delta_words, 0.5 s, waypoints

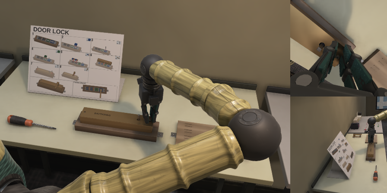R 55 824 932, 0 100 2, 97 -1 24, 16. Base. Camera 910, 3 62 79, 100 -5 0

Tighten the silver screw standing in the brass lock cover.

R right 2 down 2 cw 6 close 16 B500500500
